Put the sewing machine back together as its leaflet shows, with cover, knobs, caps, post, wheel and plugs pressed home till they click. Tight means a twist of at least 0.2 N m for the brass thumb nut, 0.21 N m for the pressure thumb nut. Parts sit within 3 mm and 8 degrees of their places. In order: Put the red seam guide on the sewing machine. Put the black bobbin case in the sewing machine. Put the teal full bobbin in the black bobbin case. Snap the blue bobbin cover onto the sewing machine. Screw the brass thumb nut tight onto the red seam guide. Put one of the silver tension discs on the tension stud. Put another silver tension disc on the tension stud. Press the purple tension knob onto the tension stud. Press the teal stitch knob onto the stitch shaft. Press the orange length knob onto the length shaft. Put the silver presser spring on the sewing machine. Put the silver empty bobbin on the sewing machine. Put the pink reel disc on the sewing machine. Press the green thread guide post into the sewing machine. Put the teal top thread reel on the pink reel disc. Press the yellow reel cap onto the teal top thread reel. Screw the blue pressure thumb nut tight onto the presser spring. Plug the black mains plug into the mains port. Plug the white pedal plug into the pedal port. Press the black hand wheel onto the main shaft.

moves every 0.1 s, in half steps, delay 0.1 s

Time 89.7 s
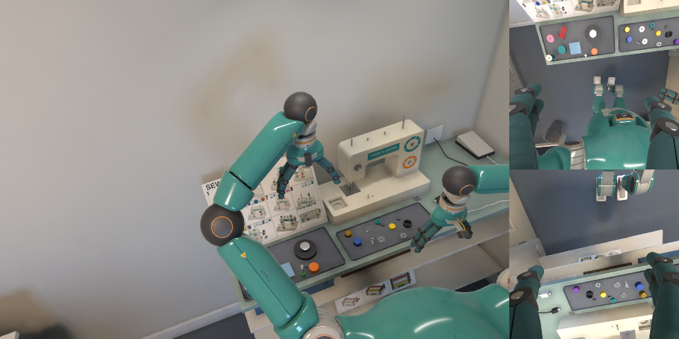C541 R596726408500600500401500488126t500425646i512574647m488574647e667690412 L506666418501600500599499513126t500575645i512426647m488426647e457645374

hold
R500494500 L500494498
R500480500502500500500e495494503 L501478496502500500500e501480494
R500462498e496480501 L501460494e502460490
R500450498502500500500e495464495 L501448494e505450489
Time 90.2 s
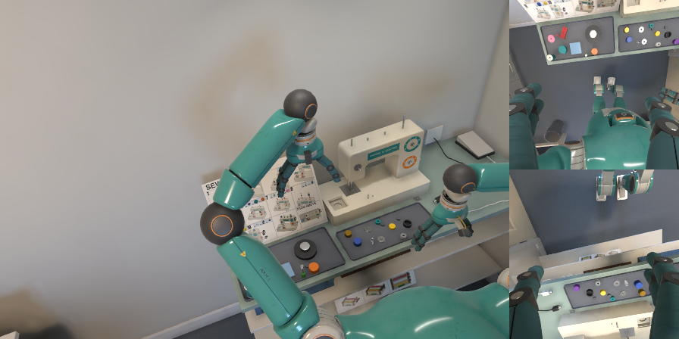C541 R596721408500600502401500488126t500425646i512574647m488574647e666687412 L506661417501600501599499513126t500575645i512426647m488426647e458640373

R500444498e493458494 L499442496502500500500e508452492
R499446498502500500500e496458491 L499444498e508452492
R500452498e500456485 L500452498e506454491
R500458500e501456482 L500458498500500500500e506456491
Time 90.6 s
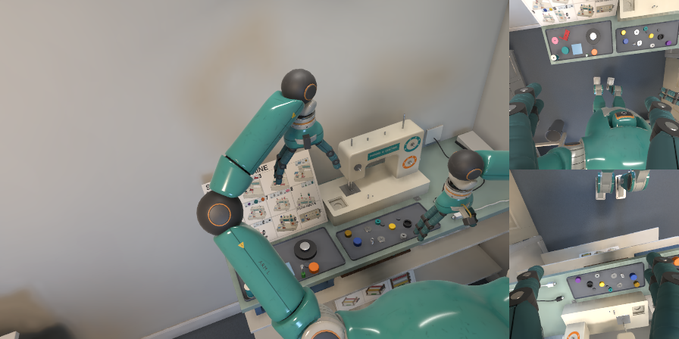C541 R596709407500600503401500488126t500425646i512574647m488574647e666678410 L506649416500600502599499513126t500575645i512426647m488426647e460629371

R500460500e501458480 L500460498e506458491
R500462500e500460477 L500462502e509460490
R500472502498500500500e500468475 L500474508498500500500e511464490
R499490504496500499500e499484479 L499494512496500499500e510474494
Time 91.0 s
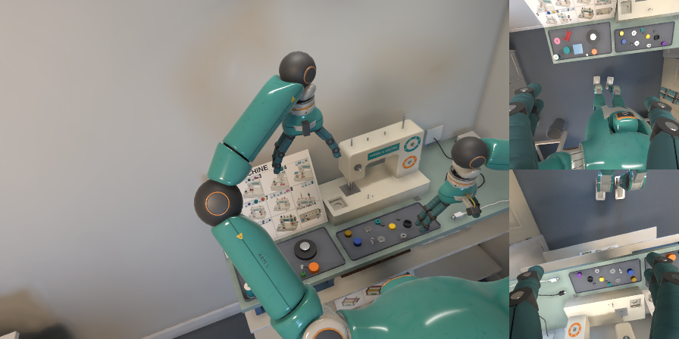C541 R596702407500600503401500488126t500425646i512574647m488574647e666671406 L506641416500600502599499513126t500575645i512426647m488426647e461622369

R501504504496500499500e499500489 L499506512496500499500
L498512510
L499504504
hold
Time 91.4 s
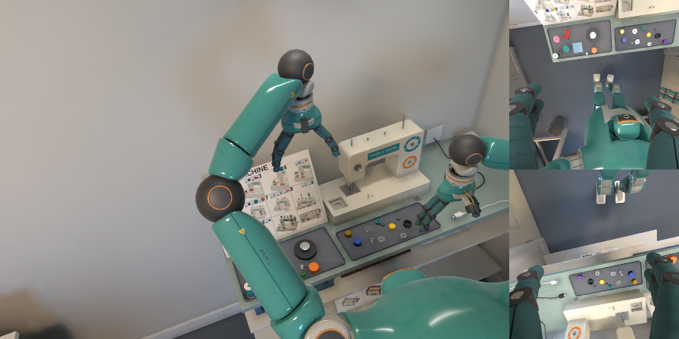C541 R596703408500600500401500488126t500425646i512574647m488574647e665670403 L506643419501600499599499513126t500575645i512426647m488426647e463620369

hold
E497505
E484525
E468550
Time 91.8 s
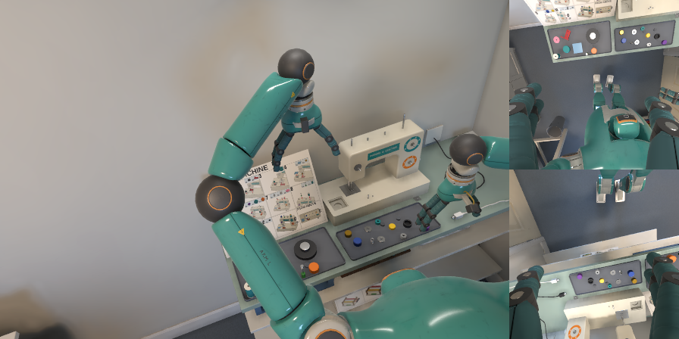C541 R596702408500600500401500488126t500425646i512574647m488574647e665670403 L506642418501600500599499513126t500575645i512426647m488426647e463620369

E457568
E460564
E474542
hold
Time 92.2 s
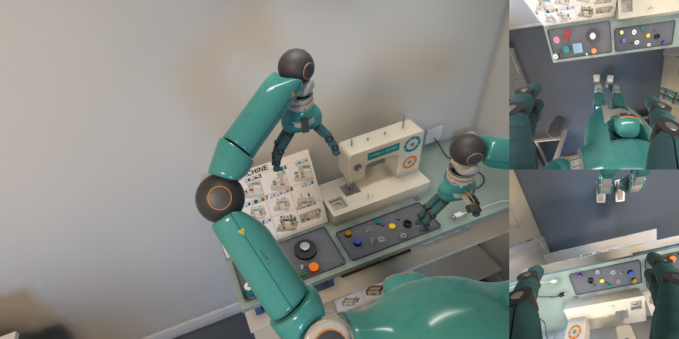C541 R596702408500600501401500488126t500425646i512574647m488574647e665670403 L506642418501600500599499513126t500575645i512426647m488426647e463620369

hold
hold
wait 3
L498498500
L482490501510496503500
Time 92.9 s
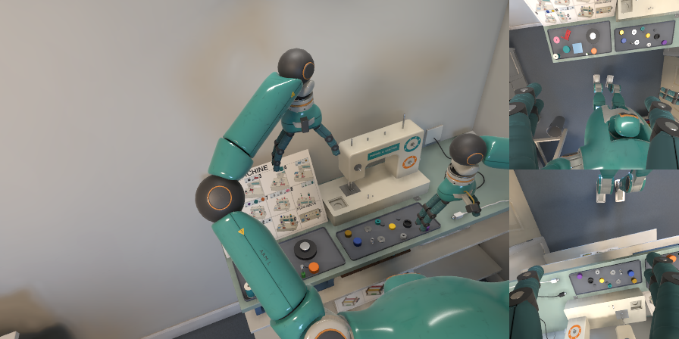C541 R596702408500600501401500488126t500425646i512574647m488574647e665670403 L506642418501600500599499513126t500575645i512426647m488426647e463620369

L454474505524488507500e476488463
L428460504536482510500e463484440
L422460502537482510500e461486438
L444472501526486507500e472494456
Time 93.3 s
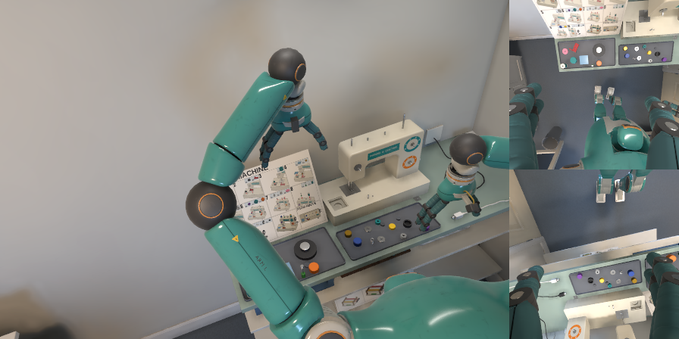C541 R596702408500600501401500488126t500425646i512574647m488574647e665670404 L497637419496599515598501520126t500575645i512426647m488426647e458618362

L476484501512494505500
hold
hold
hold
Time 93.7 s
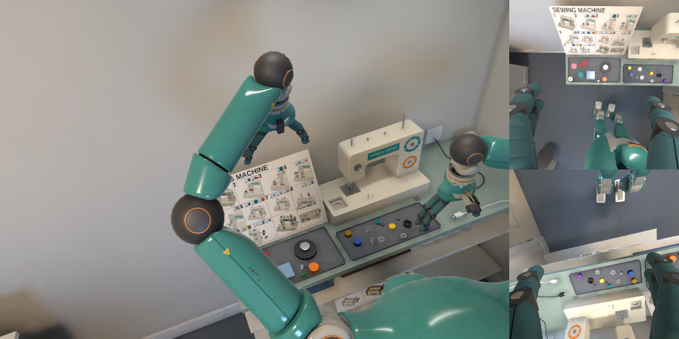C541 R596702408500600500401500488126t500425646i512574647m488574647e665670403 L489634420491596526596502527126t500575645i512426647m488426647e454617356

hold
hold
R483510509500496502500t500508500i500492500m500492500e492498508
R465524522498490502500t500512500i500488500m500488500e479492515
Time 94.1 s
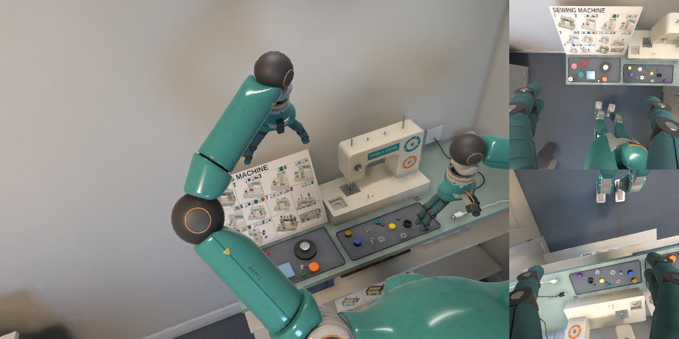C541 R596702408500600501401500488126t500425646i512574647m488574647e665669403 L489633420491596526596502527126t500575645i512426647m488426647e454617356

R442540537498480502500t500511500i500489500m500489500e461494526
R421552550498474504500t500508499i500490499m500490499e440514539
R411560553498472506500t500507500i500489500m500489500e427536544
R409562555498472506500t500506500i500489500m500489500
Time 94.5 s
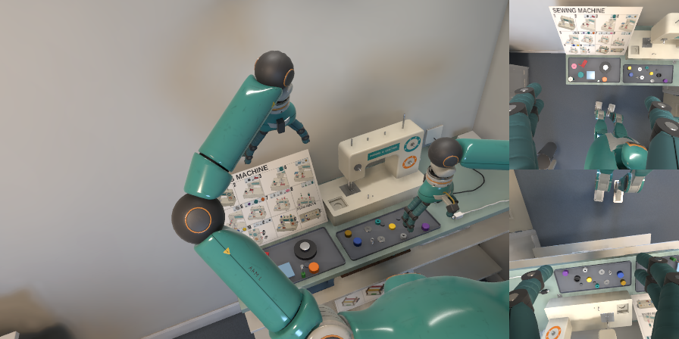C541 R581711417498600498404497472101t500439646i512558647m488558647e652672412 L489633420491596526596502527126t500575645i512426647m488426647e454617356

R411560555500470508500t500506500i500488500m500488500
R411562553500470508500t500507500i500489500m500489500
R411560553500472508500t500508500i500490500m500490500
R413558553500472506500t500508500i500495500m500495500
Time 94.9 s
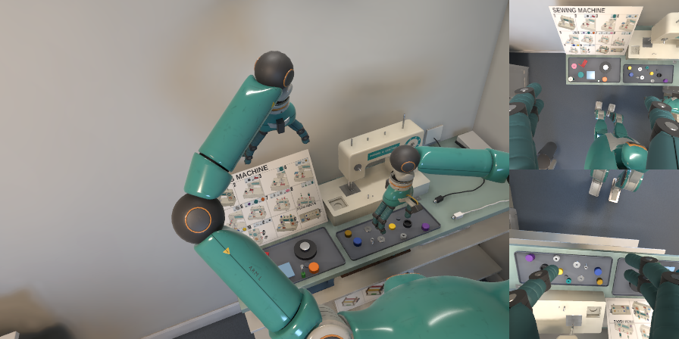C541 R564723427494600496411493455082t500446646i512545647m488545647e640679417 L489633420491596526596502527126t500575645i512426647m488426647e454617356

R432546542500478504500t500509500i500497500m500497500
R454530528500486504500t500505500i500499500m500499500
R479514513t500507500i500491499m500491499
R494504504502498502500t500502500i500499500m500499500
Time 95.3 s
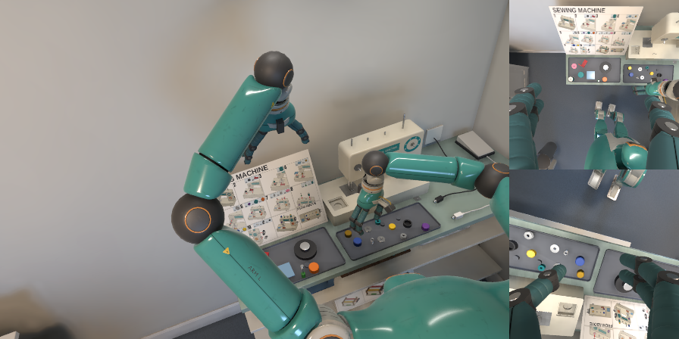C541 R549733437492599493420489441066t500456646i512540647m488540647e624685419 L489633420491596526596502527126t500575645i512426647m488426647e454617356

Rt500509499i500494499m500494499
Rt500501499i500503500m500503500
hold
B502504503
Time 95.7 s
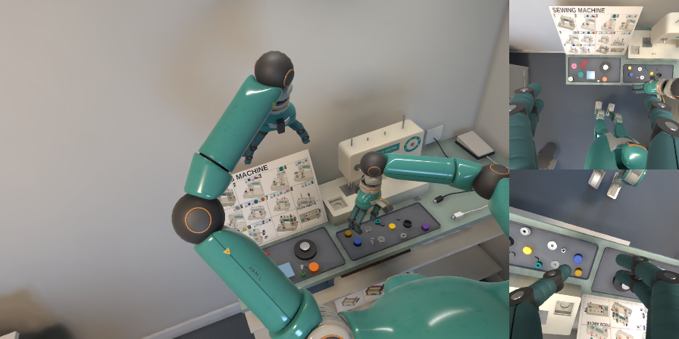C541 R549733437492599494421489440056t500462645i512535646m488535646e624685419 L489633420491596526596502526126t500575645i512426647m488426647e454617356

Rt500499500 B505510509
B508518515
B510524521
B513529525
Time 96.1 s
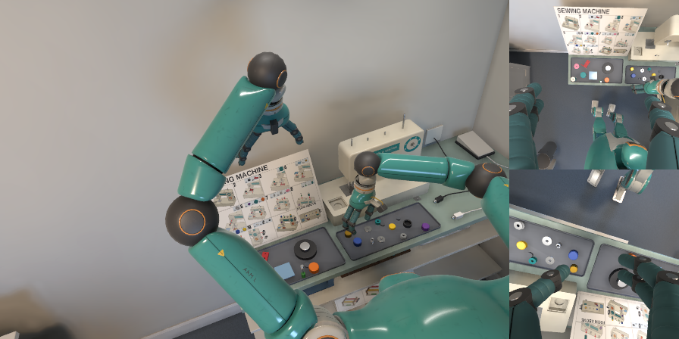C541 R540733438491599494422489438061t500460645i512538646m488538646e613685424 L481633419490596526595502530126t500575645i512426647m488426647e446617354

B514532527
R500500500 B515534528
B514534529
B513531527
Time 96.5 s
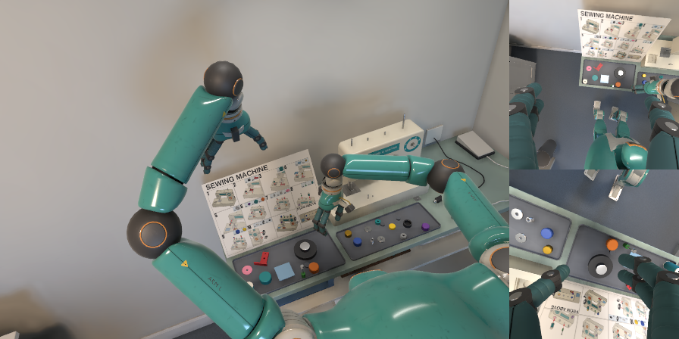C541 R515733440492599493428489432061t500460645i512539646m488539646e589685432 L458633416488596525593502537126t500575645i512426647m488426647e428617348

L500500498 B512527524
B510522519
B507516514
B504509508
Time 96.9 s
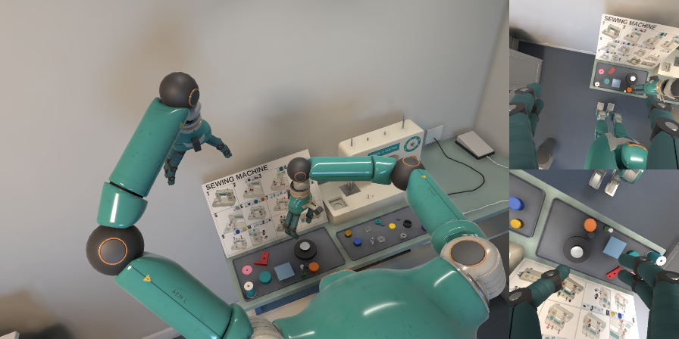C541 R495733440493599492433490427061t500460645i512539646m488539646e572685437 L439634413486596524590502544126t500575645i512426647m488426647e416617343

hold
hold
hold
hold
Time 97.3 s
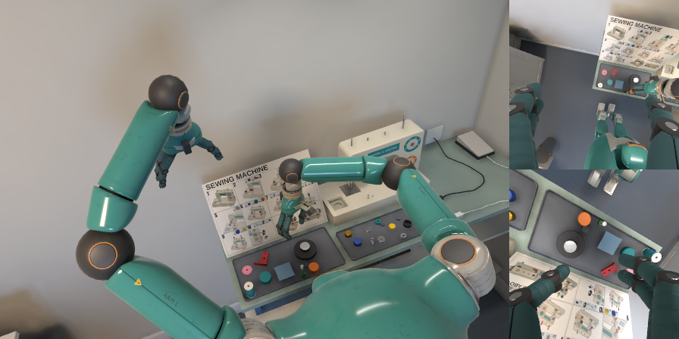C541 R493733440493599492433489426061t500460645i512539646m488539646e571685437 L438633412486596524590502544126t500575645i512426647m488426647e415617343

hold
hold
hold
hold
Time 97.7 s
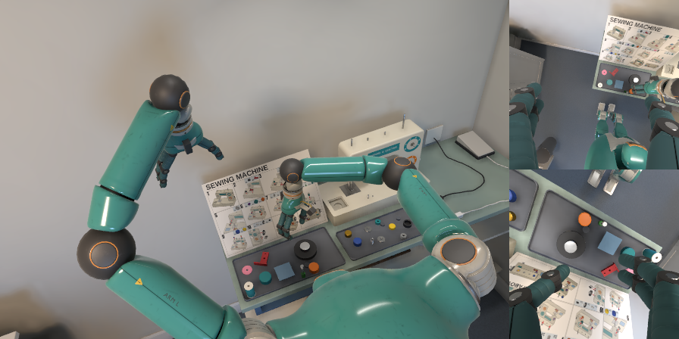C541 R493733440493599492433489426061t500460645i512539646m488539646e571685437 L438634412486596524590502544126t500575645i512426647m488426647e416617343

R484512498
R464528497
R438550493
R418566492
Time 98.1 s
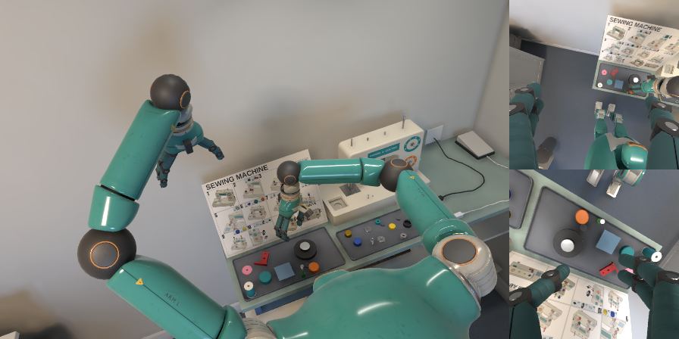C541 R489736440493599492433489426061t500460645i512539646m488539646e567687437 L438633412486596524590502544126t500575645i512426647m488426647e416617343

R406576489
R402578490
R403576490
R410570490502500500500
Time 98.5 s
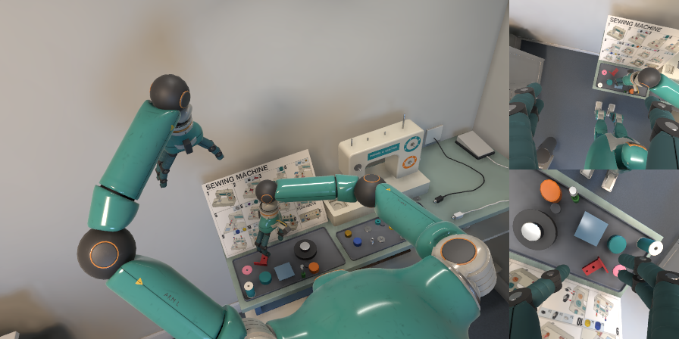C541 R470751438493599491433489426061t500460645i512539646m488539646e547694430 L438633412486596524590502544126t500575645i512426647m488426647e416617343

R430554493
R453536496
R477518500
hold
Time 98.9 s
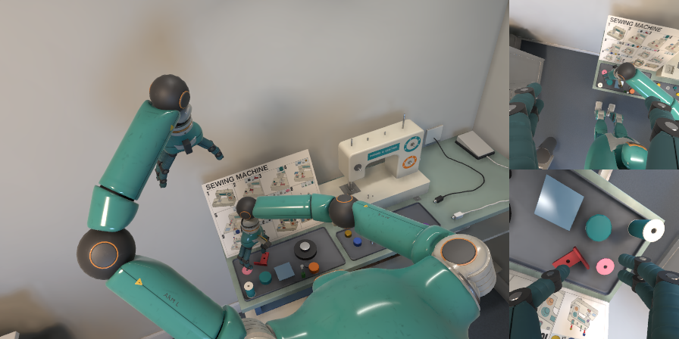C541 R455763436493599492433489426061t500460645i512539646m488539646e529697418 L437633412486596524590502544126t500575645i512426647m488426647e416617343

hold
hold
R502514507
R502528515
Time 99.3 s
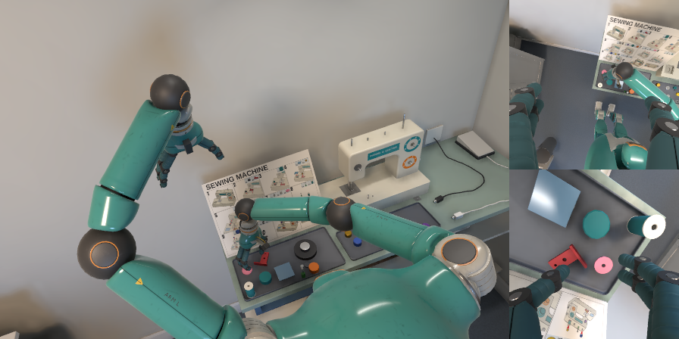C541 R454764436493599492433489426061t500460645i512539646m488539646e528698417 L438633412486596524590502544126t500575645i512426647m488426647e416617343

R502540515
R501542511
R501536504
R500524502
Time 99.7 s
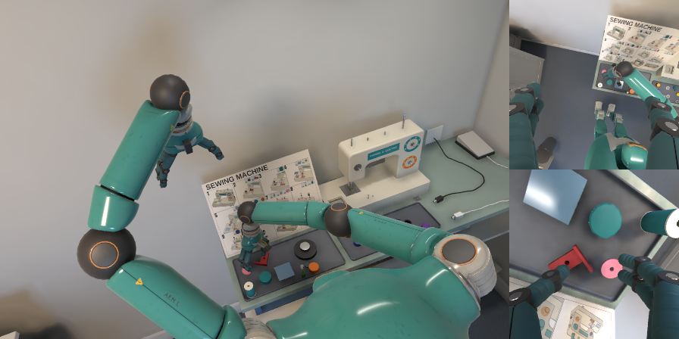C541 R454773439493599492433489427061t500460645i512539646m488539646e525701413 L438634412486596524590502544126t500575645i512426647m488426647e416617343

R500512500
hold
hold
hold
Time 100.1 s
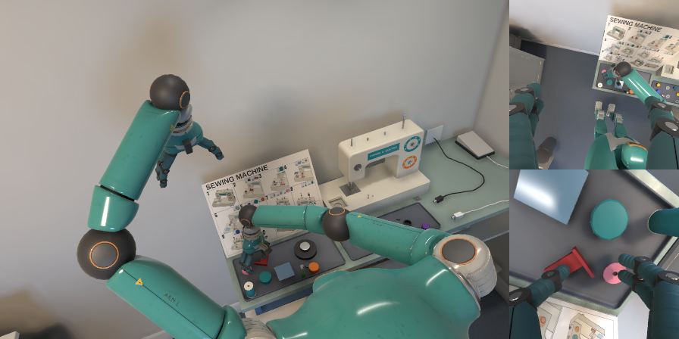C541 R454775439493599492433489426061t500460645i512539646m488539646e524702412 L438633412486596524590502544126t500575645i512426647m488426647e416617343

R500502500t500500501
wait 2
R502504500
R506502500
R515502498
R521502497t500499500
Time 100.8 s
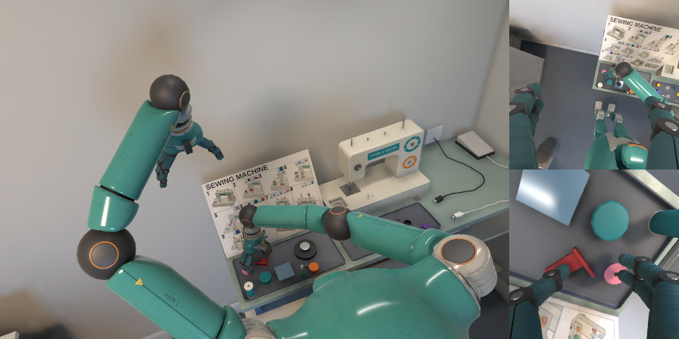C541 R456775439493599493433490426061t500461646i512539646m488539646e527703414 L438634412486596524590502544126t500575645i512426647m488426647e415617343

R521504497
R517504496t500498500
R511502497
R506502500
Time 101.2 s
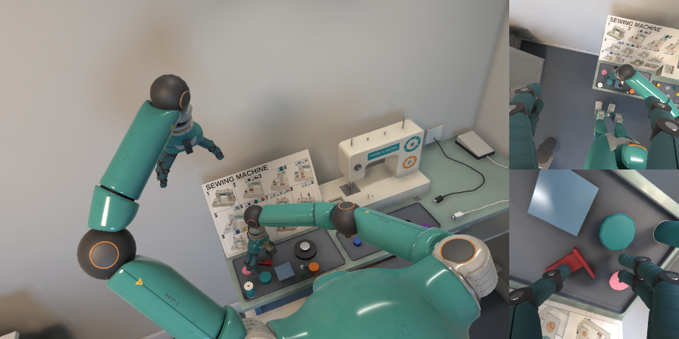C541 R459775439493599493433490426061t500461645i512539646m488539646e532704418 L438633412486596524590502544126t500575645i512426647m488426647e416617343

hold
Rt500498500
hold
hold
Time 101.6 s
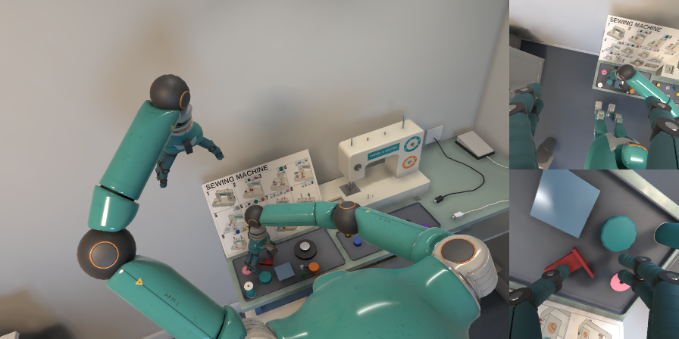C541 R459775439493599493433490426062t500460645i512539646m488539646e533704418 L438633412486596524590502544126t500575645i512426647m488426647e416617343

hold
R500496500
R502490500500498500500
R506482508503486503500t500501500
R513478516505470503500
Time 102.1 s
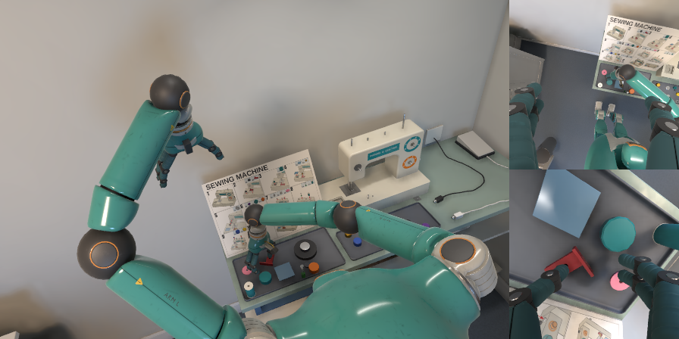C541 R460773439493600493436490423063t500459645i512539646m488539646e534703420 L438633412486596524590502544126t500575645i512426647m488426647e416617343

R521482524509452504500
R526488529511442505500
R525494525509450504500
R516496517507466504500
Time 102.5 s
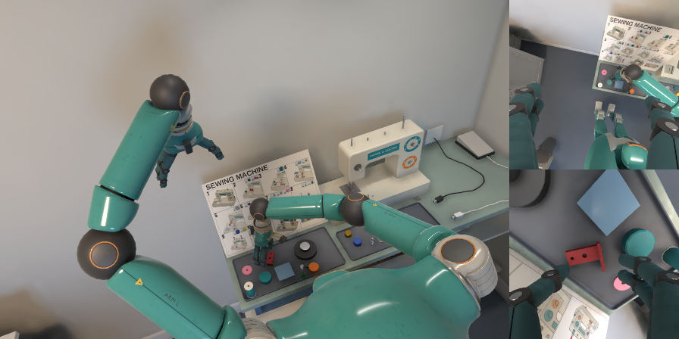C541 R464770444491600497465495406062t500459645i512539646m488539646e539702423 L438633412486596524590502544126t500575645i512426647m488426647e416617343

R508498508504482501500
hold
hold
R500512498
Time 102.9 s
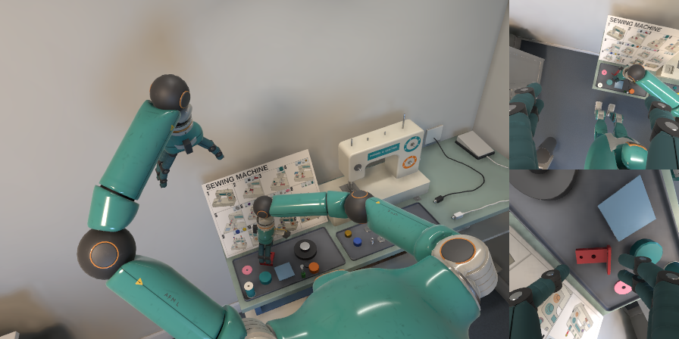C541 R466769446491600499476497403062t500460645i512539646m488539646e542702425 L438633412486596524590502544126t500575645i512426647m488426647e416617343

R502522499500500500500
R504532499500498500500
R502534500
R502530500
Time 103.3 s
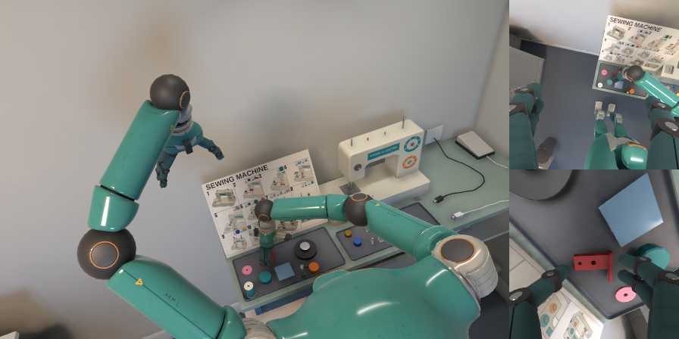C541 R466775446491600499477497403062t500460645i512539646m488539646e542704424 L438633412486596524590502544126t500575645i512426647m488426647e416617343

R500520500
R500510500
hold
hold
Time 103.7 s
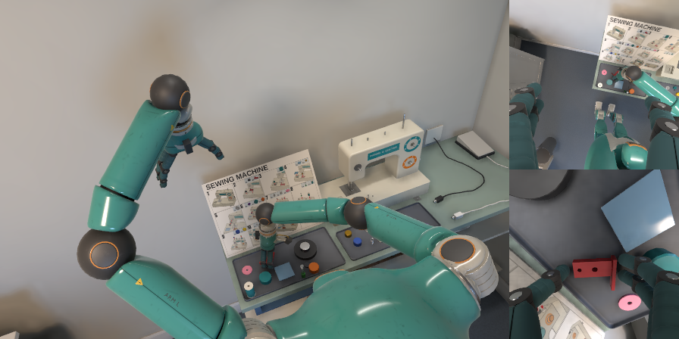C541 R467778446491600499477497403062t500460645i512539646m488539646e541706423 L438633412486596524590502544126t500575645i512426647m488426647e416617343

Rt500504500i500496500m500496500
Rt500505500i500495500m500495500
Ri500495500m500495500
R499502498t500505500i500495500m500495500
Rt500505500i500495500m500495500
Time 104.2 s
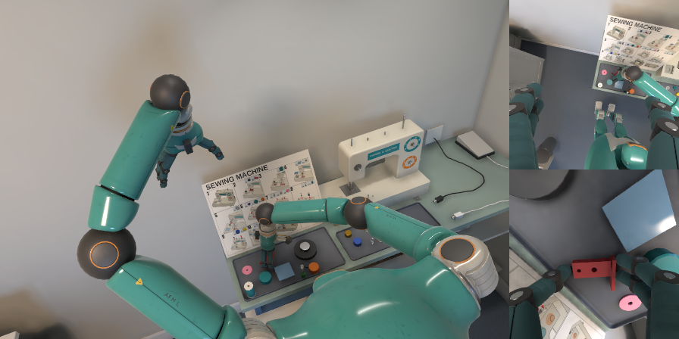C541 R467778446491600500477498403056t500462645i512535646m488535646e541706423 L438634412486596524590502544126t500575645i512426647m488426647e416617343

Rt500501500i500495500m500495500
R500502498t500502500i500499500m500499500
Rt500506499i500498499m500498499
Rt500509499i500497499m500497499
Rt500508499
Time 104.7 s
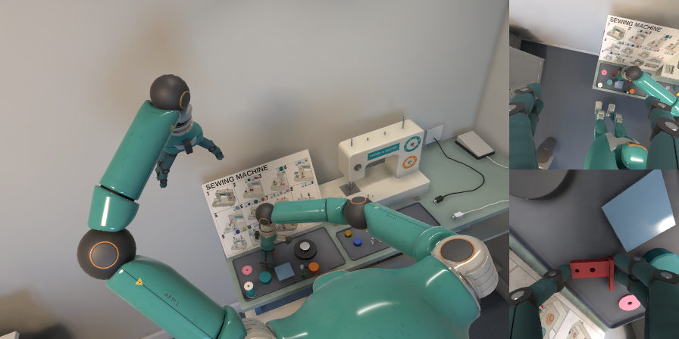C541 R467778446491600499477497403052t500463645i512532646m488532646e541706423 L438633412486596524590502544126t500575645i512426647m488426647e416617343

Ri500495499m500495499
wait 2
R500496500
R502492499
R510482502500504500500
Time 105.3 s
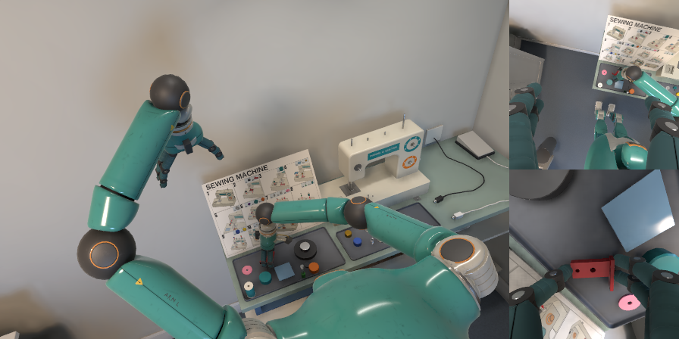C541 R467777446491600499477497403051t500464645i512532646m488532646e541706423 L438634412486596524590502544126t500575645i512426647m488426647e416617343

R525472508500508500500
R555458518498516500500
R586450528498526500500
R603446534498530500500
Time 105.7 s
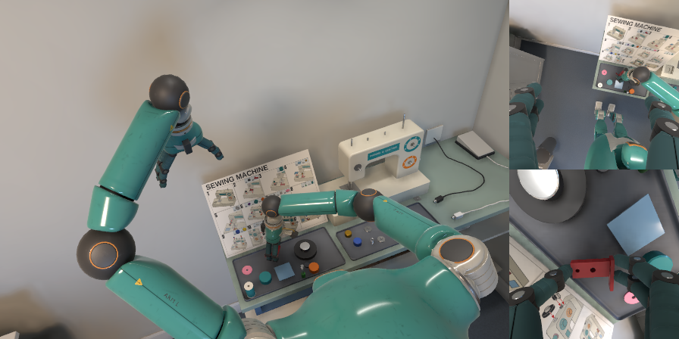C541 R475770448491600500468497405051t500464645i512532646m488532646e549704428 L437633412486596524590502544126t500575645i512426647m488426647e416617343

R607444533498532500500
R607444533499532498500e603470524
R607444535500532498500e599466517
R605444535500530498500e595466507
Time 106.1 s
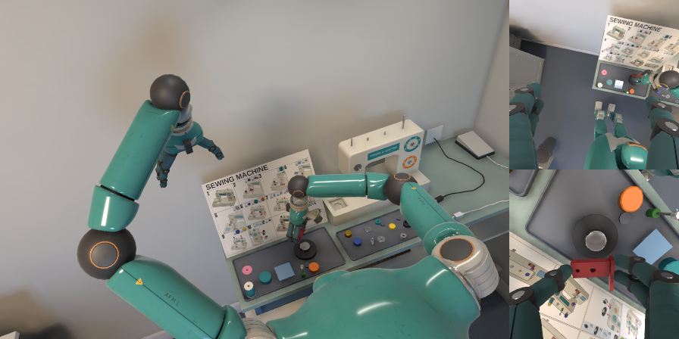C541 R499758456491600502447497415051t500464645i512532646m488532646e573699435 L438633412486596524590502544126t500575645i512426647m488426647e416617343

R604450537498530500500e591470500
R602468544498532500500
R604486555498532500500
R606500564500532500500
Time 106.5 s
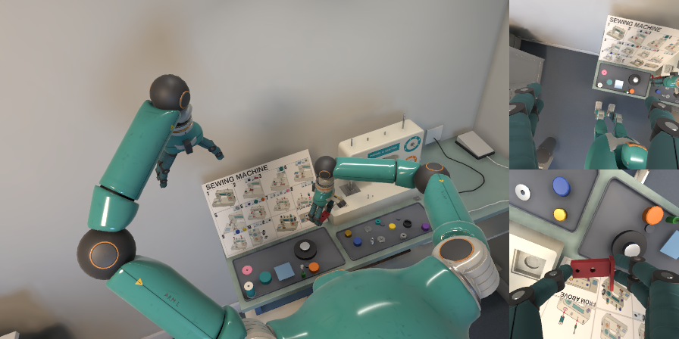C541 R521749465492600503428497430051t500464645i512532646m488532646e593693435 L438633412486596524590502544126t500575645i512426647m488426647e416617343

R606510570500532498500
R604516570500532498500
R604516570500532500500
R604516570502532500500
